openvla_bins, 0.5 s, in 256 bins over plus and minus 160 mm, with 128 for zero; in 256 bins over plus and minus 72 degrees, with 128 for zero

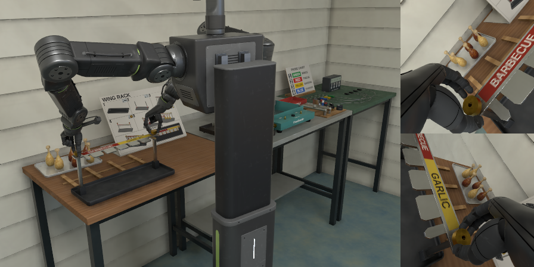R -196 -14 1605, 2 95 32, -98 -4 18, 20, tips 13 22 104, 20 55 105, 5 54 105, -8 35 47, -18 35 43. L -448 67 1386, 3 95 31, 50 26 -83, 36, tips 13 -15 104, 20 -63 105, 5 -64 106, -9 -34 55, -18 -33 50. Base. Camera 1534, -2 -95 -32

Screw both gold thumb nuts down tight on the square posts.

129 128 128 130 207 154 15 128 133 126 128 126 128 128 126 127 128 129 128 128 128 128 128 128 127 128 89 115 115 128 128 128 128 128 128 128 128 128 128 128 128 128 128 128 128 128 128
